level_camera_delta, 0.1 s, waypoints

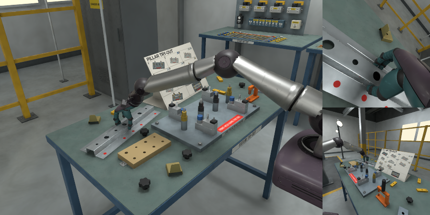R -192 590 1006, 0 100 0, -86 0 50, 40, tips 15 20 124, 23 75 126, 6 75 125, -10 42 56, -22 42 51. Base. Camera 591, -2 45 89, 100 4 0

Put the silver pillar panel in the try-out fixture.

R499492500500500500486t503530492i499484496m500485496r500500500l501499501 B500500500
